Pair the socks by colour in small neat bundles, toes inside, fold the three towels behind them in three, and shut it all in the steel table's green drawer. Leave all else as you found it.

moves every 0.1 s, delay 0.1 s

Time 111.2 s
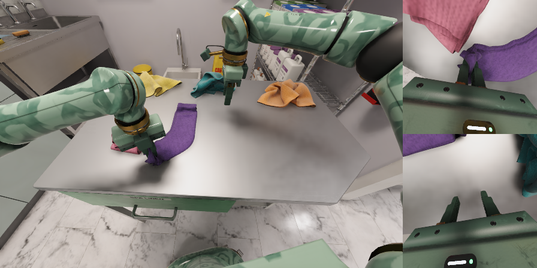C550 R523575354499600500505500600049e582521311 L462590305500600500589500546008e396546276 E488550

L502487503500496500500
L504481505500495501500
L505478507500493501500
L507478510500489500500
L509480513500486500500
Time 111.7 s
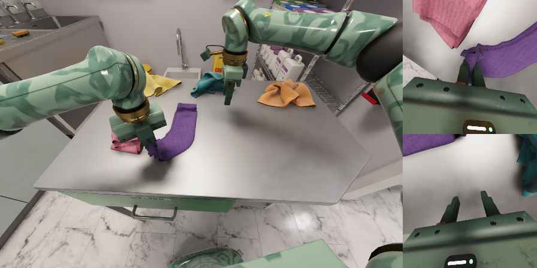C550 R523575353499600500505500600049e582521311 L463582307499600500584500554008e398539278 E488550

L511483516500484500500
R501500499 L512486517500483500500
L511491517502484498500
L511496516505485497500
L510498515507485496500
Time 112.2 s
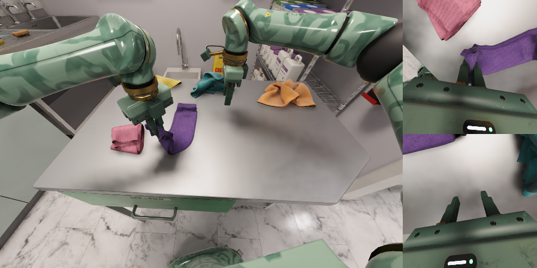C550 R523575353499600500505500600049e582521311 L469575316501600501566498575008e405531282 E488550

L509498514508485495500
L509499513509486494500
L509499513510487494500
L509500513511487495500
L509501513511487496500
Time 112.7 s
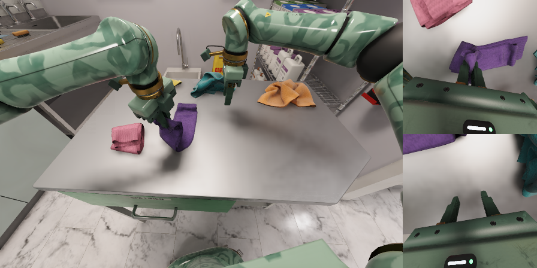C550 R523575353499600500505500600049e582521310 L474574323508598518544481588008e406533282 E488550

L509503512512488496500e501511501
L509505512512488496500
L509507512512488496500
L509509512513489496500
L509510512514489497500
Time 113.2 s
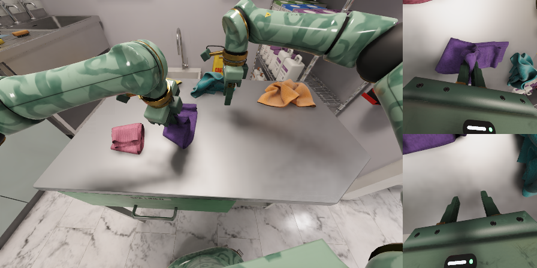C550 R523575353499600500505500600049e582521311 L479577330509592539522460589008e407537283 E488550

L508511512514490498500
L507512511513491498500
L507513509512492498500
L506512507510494499500
L504508505507495499500
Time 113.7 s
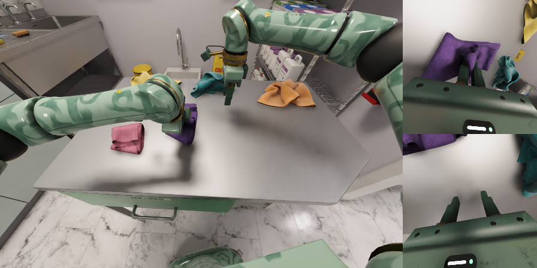C550 R523575353499600500505500600049e582521311 L483584336504580560506440580008e410544285 E488550

L502504503504497500500
L501501501502499500500
hold
hold
hold
hold
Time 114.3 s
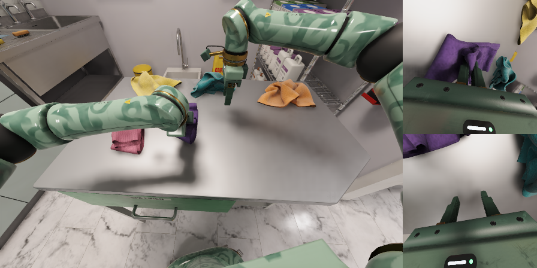C550 R523575353499600500505500600049e582521311 L484585337502577564504436577008e412546285 E488550

L500499499500500500510
L500498499
L500498499
L500498500500500500508
L500498500
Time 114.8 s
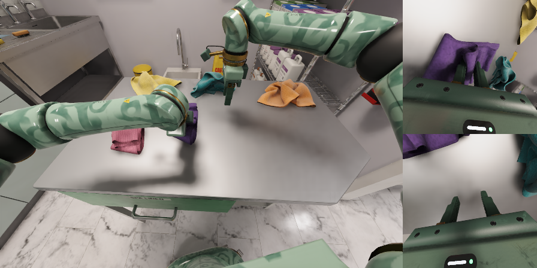C550 R523575353499600500505500600049e582521311 L483585337503577564504436577025e412546285 E488550

L500498499
hold
L500499500
hold
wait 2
L500492494
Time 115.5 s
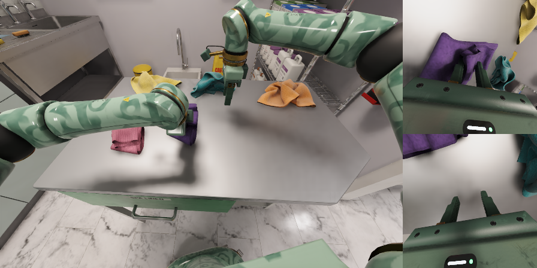C550 R523575353499600500505500600049e582521311 L483584337503577564504436577025e412545285 E488550

L500485489500500500504
L500479483
L500476481
L499478479497501500500
L497481478494502501505
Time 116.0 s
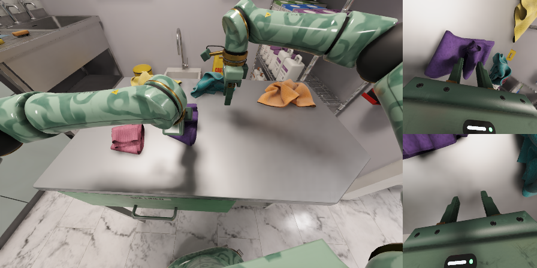C550 R523575353499600500505500600049e582521311 L483576331503577564504436577029e411539285 E488550

L491483479491503501500
L486485479488504501500
L480487478487505501500
L476488478487505501504
L473490480488505501500
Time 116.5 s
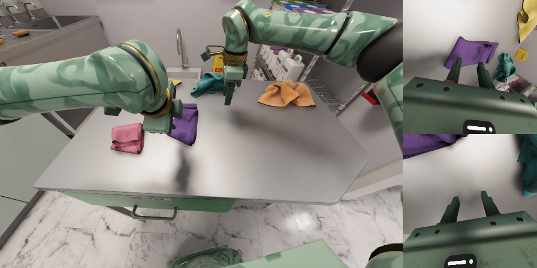C550 R523575353499600500505500600049e582521311 L478568320505586551510449586034e404530282 E488550

L473492483489504501500
L476495487491503501500
L482497490493503501500
L489498494
hold
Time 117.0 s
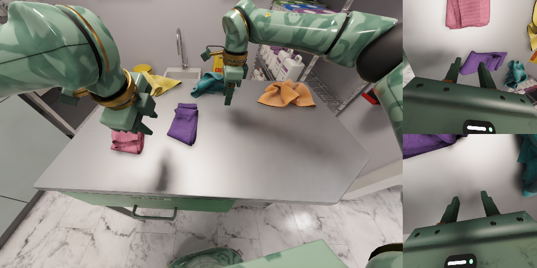C550 R523575353499600500505500600049e582521311 L465565313507594535517465592038e394527274 E488550

hold
hold
R488499501 L490500500498500500500
R476499503 L478500501496500501500
R464500505 L467501502493500501500e483507486
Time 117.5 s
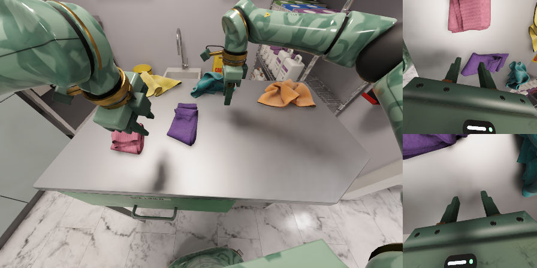C550 R522575354499600500505500600049e580521311 L463565312506594533517466593038e391527273 E488550

R460500506501500499500 L461501503492499501500e482507484
R459500506 L458500503492499502500
R460500506 L457500503492500502500
R462502505499500500500 L458501504490499502500
R465505505498500500500 L460504504489498502500
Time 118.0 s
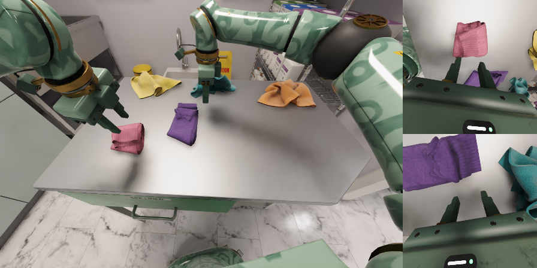C550 R502576357501600500505500600049e560522314 L443565314504598520518480596038e383529264 E488550

R469509505498499501500 L463505504490497502500
R473512505498499501500 L466507502491497502500
R479511503 L473506502493498502500
R485509502499500500500 L480506502494498501500
R493504501 L489503501
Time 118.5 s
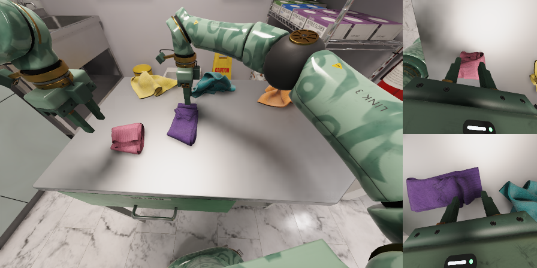C550 R487580360500600496504504600049e540526312 L425568316501600503514497599038e380529260 E488550

hold
R500499500 L500499499
hold
hold
R501502500496501500490
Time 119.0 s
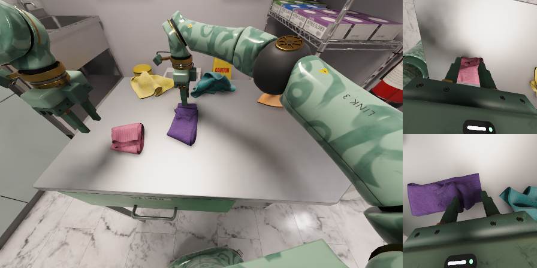C550 R485582360500600495504505600049e535527311 L422569317500600500513500599038e379529260 E488550

R502506502493501500500
R500508501492500501500
R499510499
R500511497
R501508498
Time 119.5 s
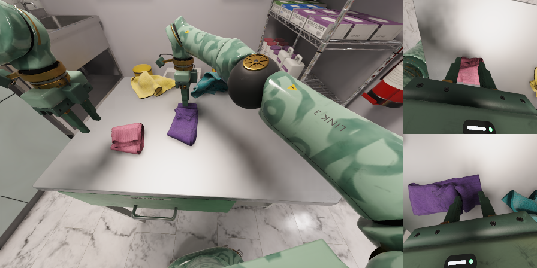C550 R485585360499599486504514599039e524533307 L422569316500600500513500599038e380529260 E488550

R501502500
hold
hold
hold
hold
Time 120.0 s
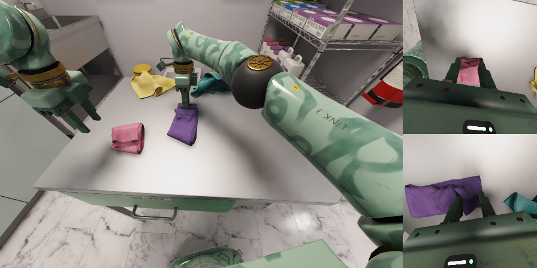C550 R485587360499599486504514599039e526533308 L422569317500600500513500599038e379529260 E488550

R500501499
R500503499
R501504499
R501504499
R500503499
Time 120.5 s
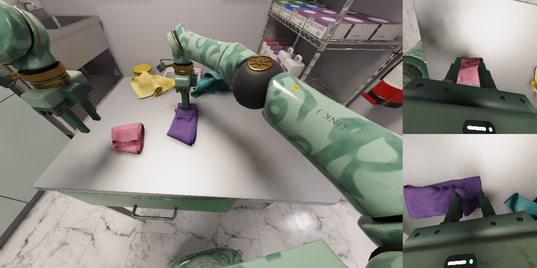C550 R485588360499599486504514599039e527534308 L422569317500600500513500599038e379529260 E488550

R500503499
R500503499
R500504499
R500504498
R500504498
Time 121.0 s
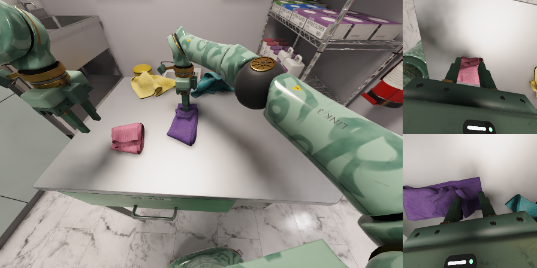C550 R485590360499599486504514599039e528534309 L422569317500600500513500599038e379529260 E488550

hold
R500503499
hold
hold
hold
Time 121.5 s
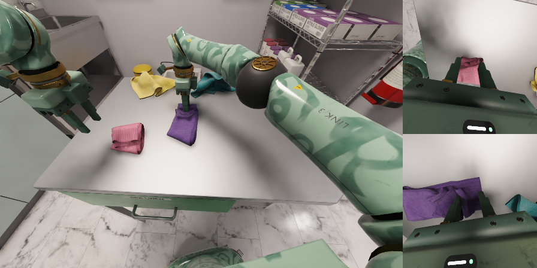C550 R485590360499599487505513599038e528534309 L422569317500600500513500599038e379529260 E488550

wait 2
R500504498499500500494
hold
R500503497499500500495
R500503496
R500502496499500500494
R501503496
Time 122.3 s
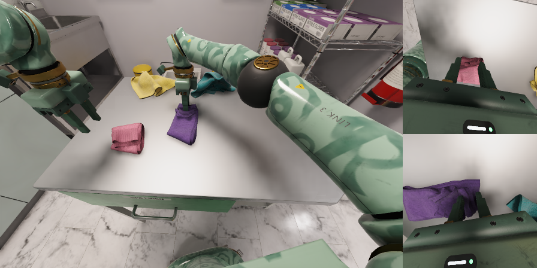C550 R484590359499599487505513599027e530534310 L422569317500600500513500599038e379529260 E488550

R500502496499500500495
R500502496
R500503496500500500494
hold
R501502497500500500496
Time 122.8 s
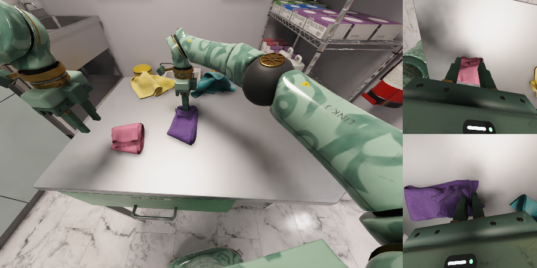C550 R484590358499599486505514599012e532533311 L422569317500600500513500599038e379529260 E488550

R500502497
R500502497500500500491
R500502496
hold
R500503498
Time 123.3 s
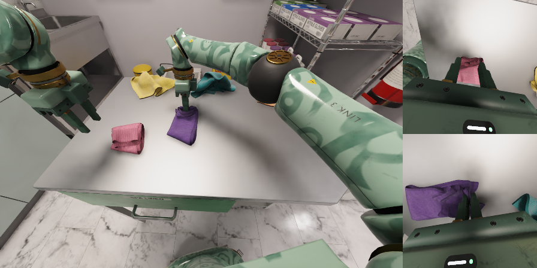C550 R484590357499599486505514599006e535533312 L422569317500600500513500599038e379529260 E488550

hold
hold
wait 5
R500497499501500500500
R500493499502500500500
R501489498503500500500
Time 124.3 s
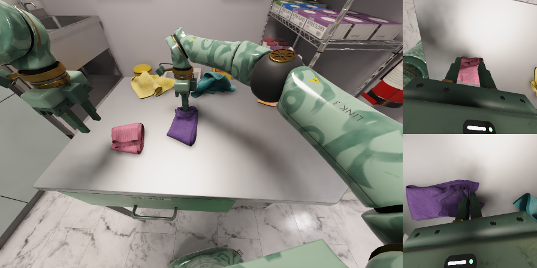C550 R484589356499599487504513599006e536532312 L422569316500600500513500599038e379529260 E488550

R501486497504500499500
R500483496505500499500
R500483495506500500500
R500484494506500500500
R500484492506500500500
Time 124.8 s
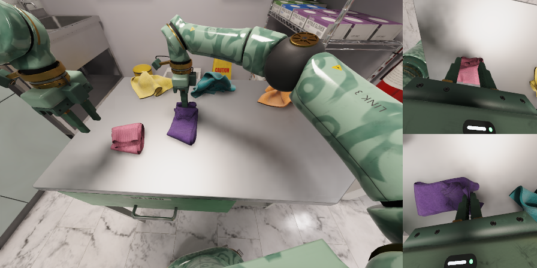C550 R485582354500600496505504600006e542527313 L422569317500600500513500599038e379529260 E488550

R500485490506500500500
R500486489507500500500
R500489489507500500500
R499490487507500499500
R499492486507500499500
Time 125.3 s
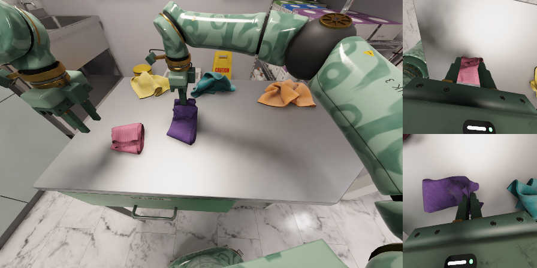C550 R484575349500600508504492600006e549521313 L422569317500600500513500599038e379529260 E488550

R499492485507499500500
R499494485507499500500
R499495484507499500500
R499497484507499500500
R499499484507499500500
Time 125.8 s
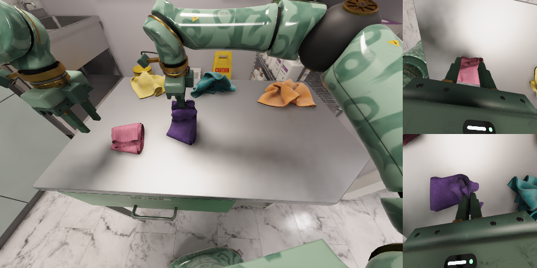C550 R484572342501598521503479598006e553517313 L422569316500600500513500599038e379529260 E488550

R499501485507499500500
R499503485507499500500
R499504485508499499500
R499505485508500499500
R499506485507500500500
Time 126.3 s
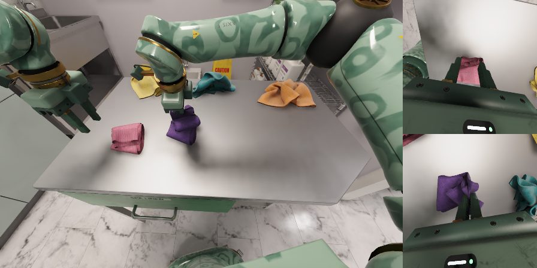C550 R483574334501594534501466594006e555515312 L422569316500600500513500599038e379529260 E488550

R500507486507499500500
R500509487507499500500
R499509488506499500500
R499510489505499500500
R500510491505499500500
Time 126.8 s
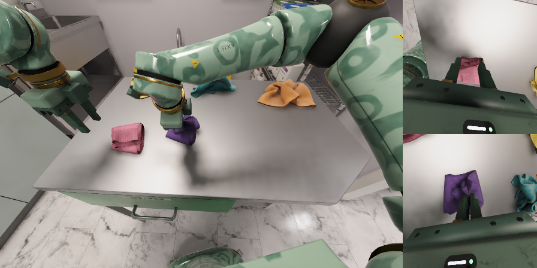C550 R483578328500589545500455589006e553515312 L422569317500600500513500599038e379529260 E488550

R500508493504499500500
R500506494503500500500
hold
R500501498
hold
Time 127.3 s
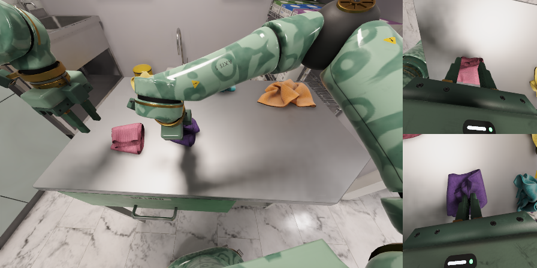C550 R482582325500587550500450587006e551516312 L422569317500600500513500599038e379529260 E488550

hold
R500499500
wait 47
R500501498502500500500
R500502496
R500502495503499500500
R500502495503499500500
hold
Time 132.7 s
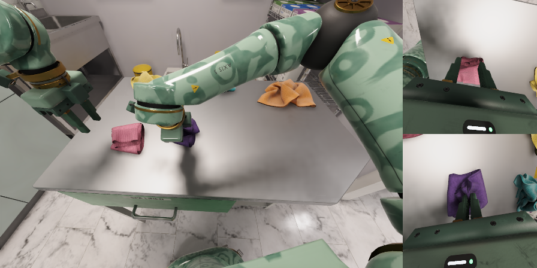C550 R482582324500586552499448586006e550516312 L422569317500600500513500599038e379529260 E488550

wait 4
R500500499
hold
hold
R500500499500500500510
R500499499500500500504
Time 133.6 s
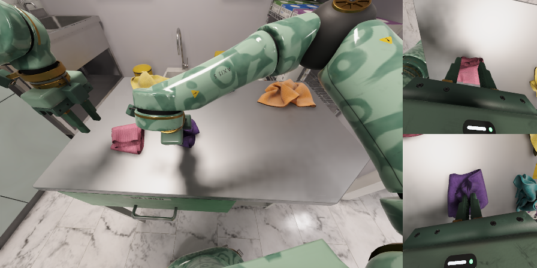C550 R482583323499585553499447585006e550516312 L422569317500600500513500599038e379529260 E488550

R500498500500500500506
hold
R501498500500500500511
hold
hold
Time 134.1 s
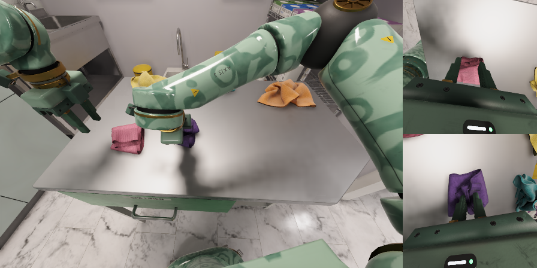C550 R482582323500585553499447585016e550515312 L422569317500600500513500599038e379529260 E488550

R500499499
hold
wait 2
R500491492501500500503
R500483485500500500500
R500479485495501501500
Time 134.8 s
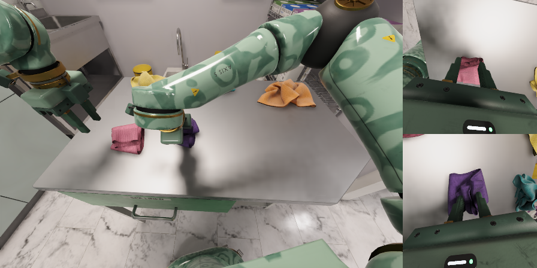C550 R482581322500585553499447585030e550514311 L422569316500600500513500599038e379529260 E488550

R500480490490501501500
R501484496485501500500
R500489500483501500500
R500494504485501500500
R500497506489501500500e504508503
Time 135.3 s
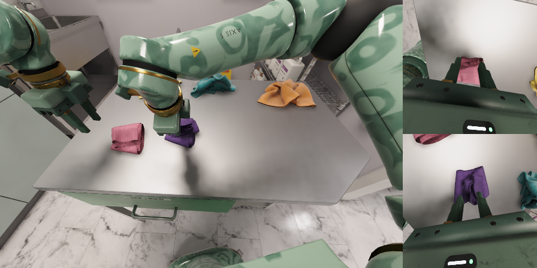C550 R482572318500593536500464593030e553512311 L422569317500600500513500599038e379529260 E488550

R500498504494501500500e501506502
Re500503501
hold
hold
hold
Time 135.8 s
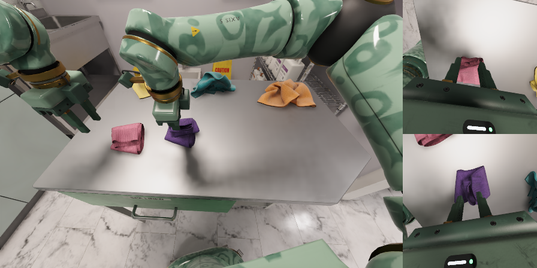C550 R482571319500596526502474596030e554514312 L422569316500600500513500599038e379529260 E488550

hold
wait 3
R501498506496500500494
R502496513491501500484
R502496520487501500500
R502497524485502500495
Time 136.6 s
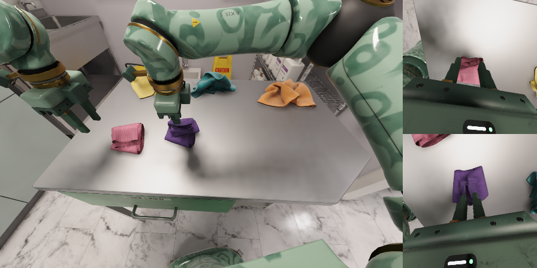C550 R482570323500598518502482598014e555515312 L422569316500600500513500599038e379529260 E488550

R503499527485502500500
R503501529486501500500
R502507531487500501500
R502512529489500501500
R502517519493500500500
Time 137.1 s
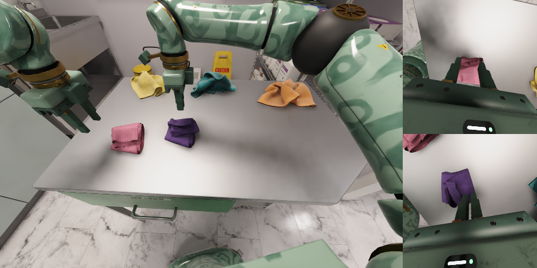C550 R483572338500600492504508600007e551518313 L422569316500600500513500599038e379529260 E488550

R501519508496500500503
R500518499499500500503
R500516496500500500497
R500509497
R500503498
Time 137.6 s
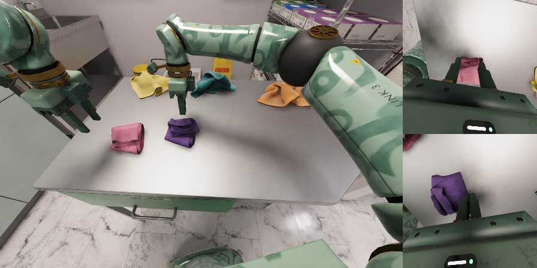C550 R484581341500599486504514599004e548525314 L422569316500600500513500599038e379529260 E488550

hold
hold
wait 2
R500499496
R500499492
R500499488
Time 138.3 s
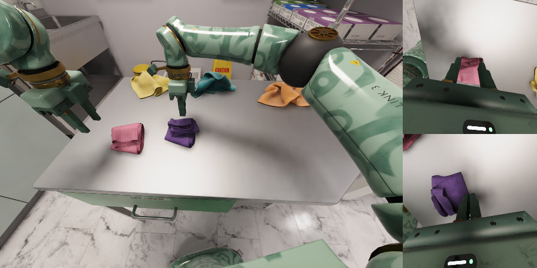C550 R484581339500599486504514599004e548525314 L422569316500600500513500599038e379529260 E488550

R500498485
R499498484500501500500
R499499484
R499500485501500501500
R499499485502500501500
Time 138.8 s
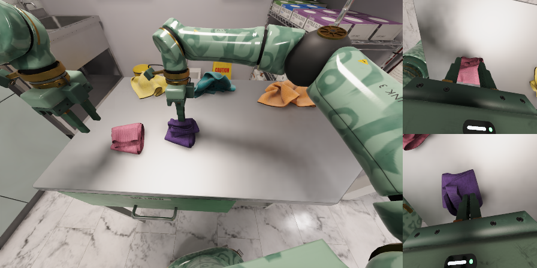C550 R483581332500599486505514599004e551525314 L422569316500600500513500599038e379529260 E488550

R499499485503500500500
R498499485504500499500
R498499485505500500500
R498499486506500500500
R499500486505500500500
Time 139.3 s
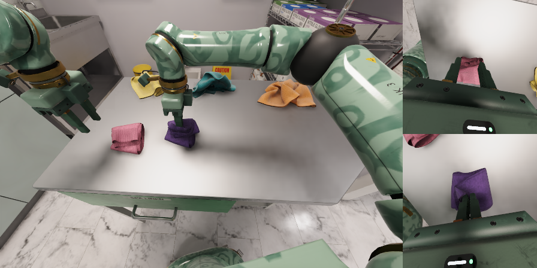C550 R482581325499600494505506600004e554524314 L422569316500600500513500599038e379529260 E488550

R498500485505500500500
R498499485505500500500
R499498484504500500500
R499498483504500499500e498501500
R499498483504500499500e498501500
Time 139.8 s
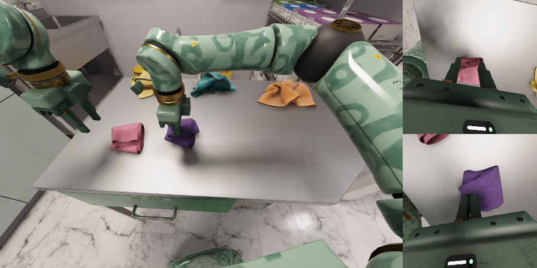C550 R482581317500600503505497600004e554523314 L422569316500600500513500599038e379529260 E488550

R498497485504500500500e497497499
R499496488503500500505
R500495492503500500500
R501493495502500500506
R502490497502500500500
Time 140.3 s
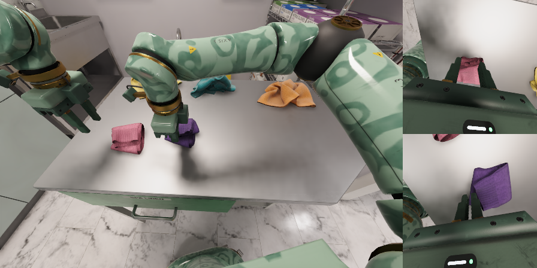C550 R481579311500600510505490599014e553522314 L422569317500600500513500599038e379529260 E488550

R504488497502500500505
R505486497
R506484497501500500504
R507484498502500499500
R507485498
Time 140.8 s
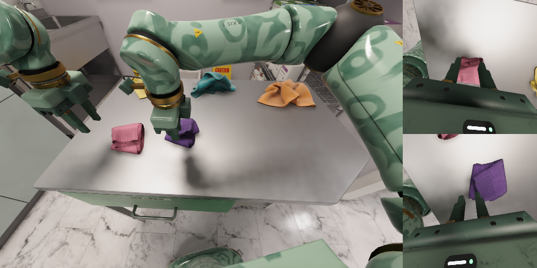C550 R483573310500599512505488599023e555517313 L422569317500600500513500599038e379529260 E488550

R505487499501500500500
R504489499
hold
R501497499500500500503
hold
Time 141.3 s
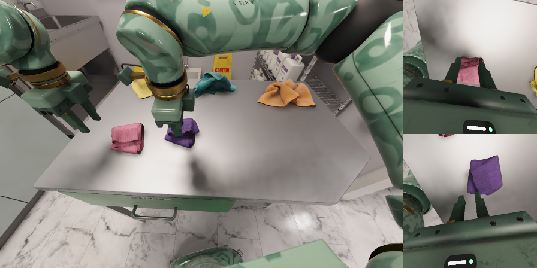C550 R485568310500599514505486599023e557513312 L422569317500600500513500599038e379529260 E488550

hold
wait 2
B500497498
B499488492
B499474484
B498460476
